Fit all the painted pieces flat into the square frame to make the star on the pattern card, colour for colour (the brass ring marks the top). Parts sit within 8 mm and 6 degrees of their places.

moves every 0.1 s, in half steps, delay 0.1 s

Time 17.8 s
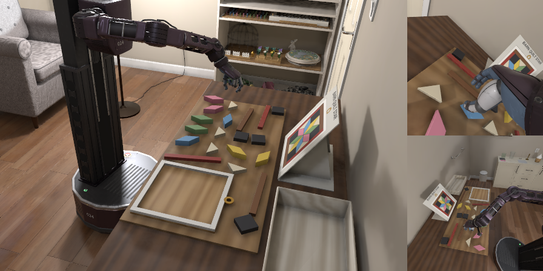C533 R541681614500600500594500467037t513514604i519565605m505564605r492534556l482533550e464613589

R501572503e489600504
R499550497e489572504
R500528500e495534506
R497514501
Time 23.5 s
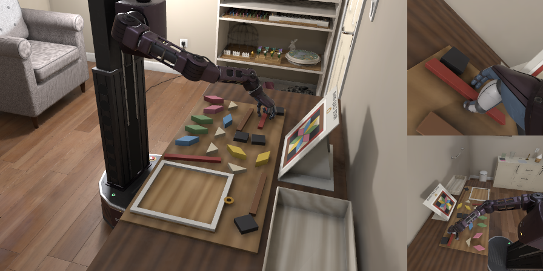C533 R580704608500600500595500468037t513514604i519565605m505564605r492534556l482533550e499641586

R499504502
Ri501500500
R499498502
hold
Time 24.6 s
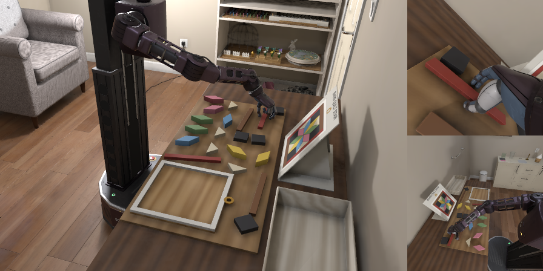C533 R580704608500600500595500468036t513515604i520564605m505564605r492534556l482533550e499641586

Ri500495500m500495500
Rt500504500i500495500m500495500
Rt500504500i500495500m500495500
Ri500495500m500495500
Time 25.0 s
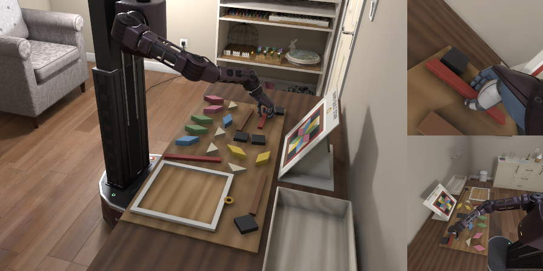C533 R580704608500600500595500468024t513520604i520557605m505557605r492534556l482533550e499641586

Rt500504500i500495500m500495500
Rt500504500i500495500m500495500
Rt500499500i500494500m500497500
Rt500504499i499498499m500499499r500500499
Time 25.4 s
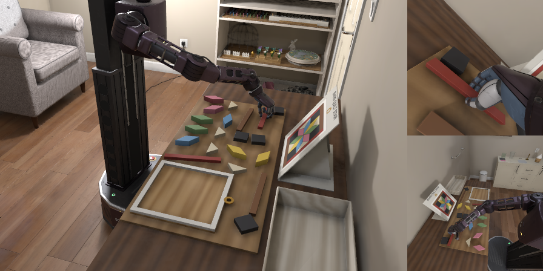C533 R580704608500600500595500468018t513522605i521552606m505553606r492534556l482533550e499641586

Rt500505499r500500498l500500498
Rt500508498i499498499m500498499l501500498
Rr500500497
Rt501506499l501500498
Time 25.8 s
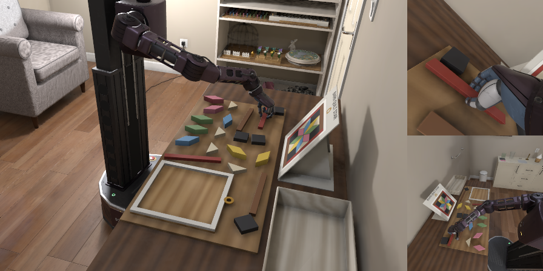C533 R580704608500600500595500468018t513523604i520553606m505553605r492534553l482533548e499641586

hold
hold
hold
R497498501
Rm500497499r500501499l500501499
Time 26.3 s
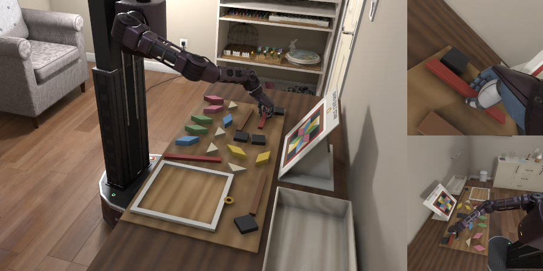C533 R580704608500600500595500468018t513522605i520553606m506553605r492534552l482533547e499641586

hold
R498498504
hold
hold
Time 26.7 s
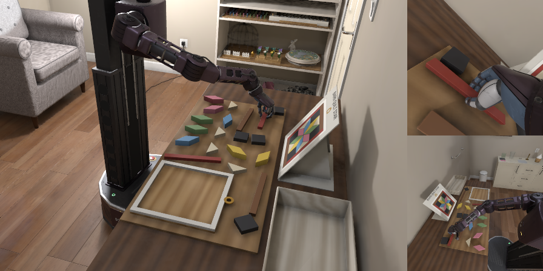C533 R580704608500600500595500468018t513522605i520553606m506553605r492534551l482534546e499641586

hold
R499490502
R499482502
R498472499
R496464498
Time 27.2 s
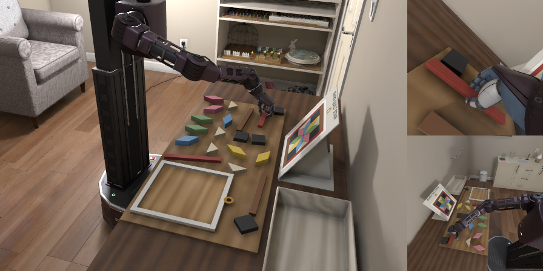C533 R580701608500600500595500468018t513522605i520553606m506553605r492534551l482534546e499640585

R491440491500504500500
R481420478501510503500
R461428450503520503500e483460431
R445452427502530505500e471468423
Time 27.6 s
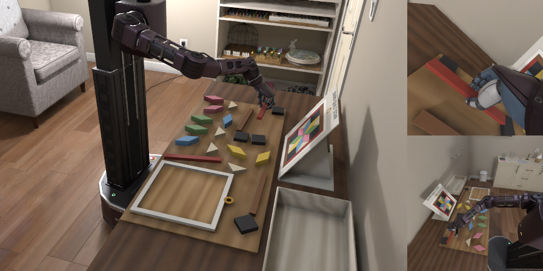C533 R578689605500600500593501463018t513522605i520553606m506553605r492534551l482534546e499635579

R434476413502534505500e465468423
R430490411503536508500e466458430
R431498409503538508500e463444432
R429500409504540506500e466440440
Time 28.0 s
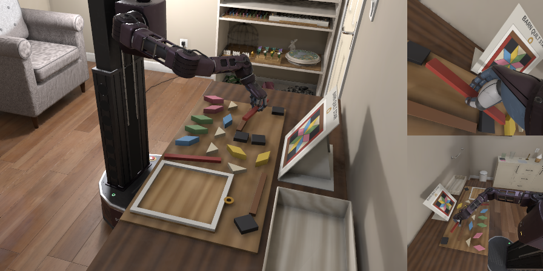C533 R563685585496600503580505440018t513522605i520553606m506553605r492534551l482534546e490625560

R431500409504538506500e459438444
R429498409504538506500e459440451
R429498409504538506500e460442458
R429500409505540504500e454460457
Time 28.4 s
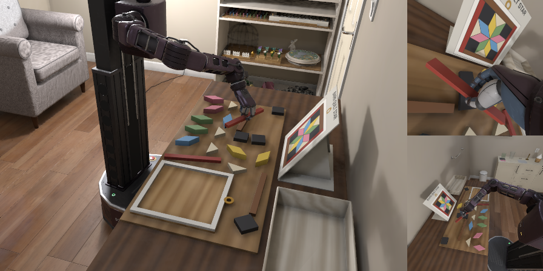C533 R549685566495600507561509421018t513522605i520553606m506553605r492534551l482534546e482613549

R429500409506540505500e446482455
R429500409506538505500e439496455
R431498409505536504500e438498458
R430498411505538504500e438496463
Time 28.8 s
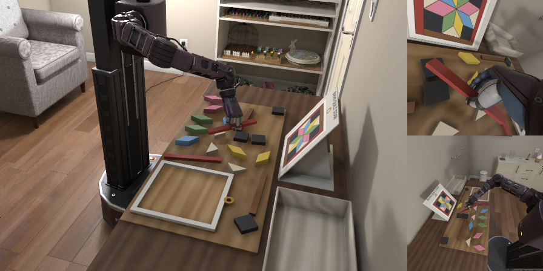C533 R535685547495599513537514408018t513522605i520553606m506553605r492534551l482534546e470611541

R430498411505538502500e436498467
R430498411505538502500e436498471
R432498412504536502500e441502475
R430498411504538500500e442502478
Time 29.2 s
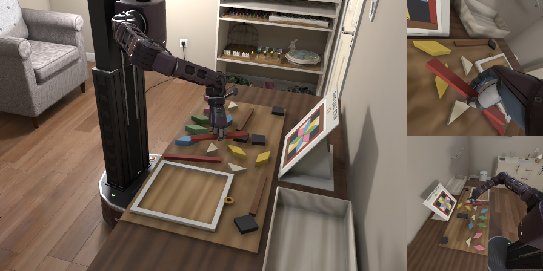C533 R523685531497598518515518403018t513522605i520553606m506553605r492534551l482534546e461611536

R430498411506538501500e445502481
R430500411506538501500e449502486
R432512412504536500500e458506490
R436524418504534500500
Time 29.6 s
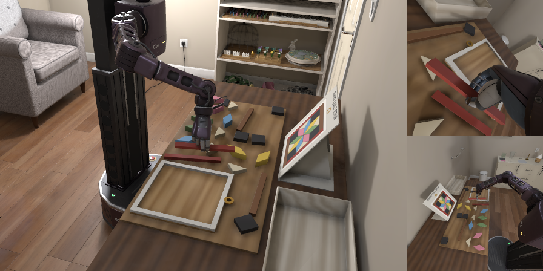C533 R510685512503597523489523403018t513522605i520553606m506553605r492534551l482534546e449611532

R450538440504526500500
R469544462502516501500
R485540484
R495528496498502499500
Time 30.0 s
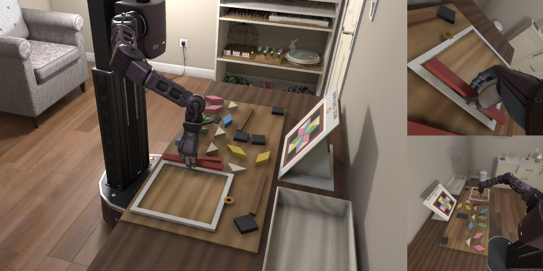C533 R501694501506597525474525407018t513522605i520553606m506553605r492534551l482534546e446616531

R499512502
hold
hold
hold
hold
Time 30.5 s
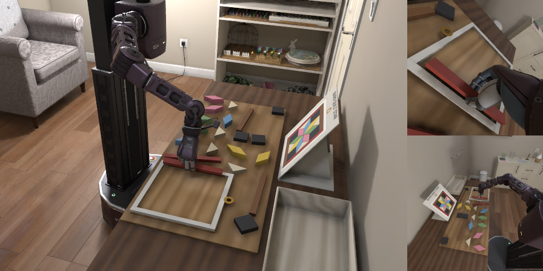C533 R501696501507597524474525407018t513522605i520553606m506553605r492534551l482534546e446617531

R497502501497502501500
R497508501496502500500
R497516503
R498520504
R499520502
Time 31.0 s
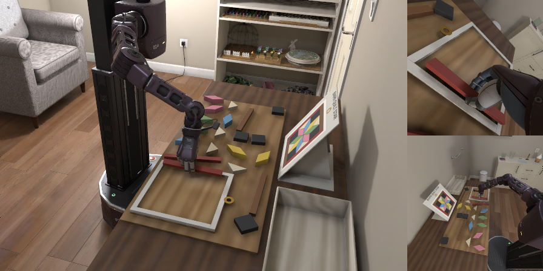C533 R500698500507597522473523407018t513522605i520553606m506553605r492534551l482534546e447618532

R501514503
R498508504
R498504505t500504499i500498499
Rt500502500i500499500m500499500
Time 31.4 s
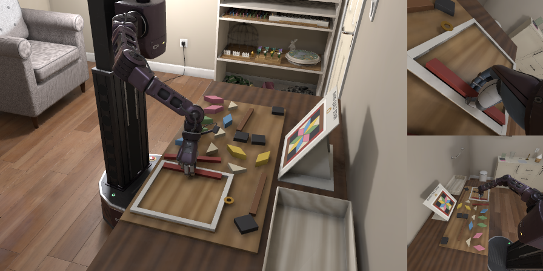C533 R501701501507597522473523407018t513522605i520553606m506553605r492534551l482534546e447619532

Rt500499500i500501500m500501500
Rt500496500i500503500m500503500
Ri500504500m500504500
Ri500503500
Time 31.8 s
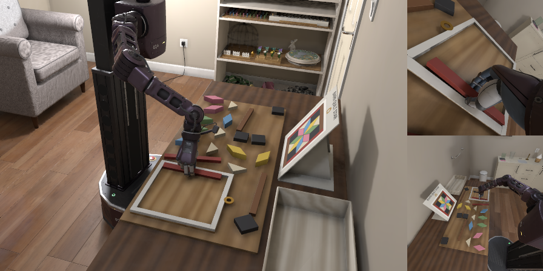C533 R500701501507597522473523407021t514521604i520555606m506555605r492534551l482534546e447619532

Rt499497500
hold
hold
R501498507t500501500
R503498512t500502500
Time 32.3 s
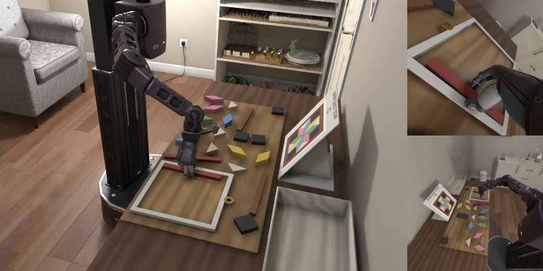C533 R500701501507597522473523407027t513518604i520557606m506557606r492534551l482534546e447619532

R502500514
R501500512i499500500
R500498504
R498498499
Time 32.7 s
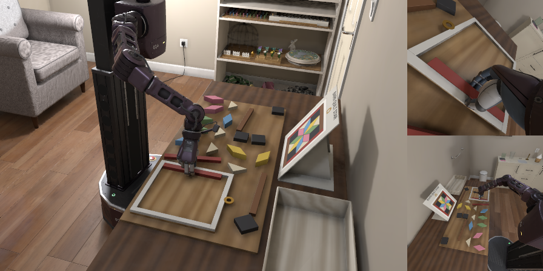C533 R501701503507597522473523407026t513520604i520558606m506558606r492534551l482534546e447619532

Ri500498499m500499499
hold
Ri500501500m500501500r500500502l500500501
hold
Rr500500501
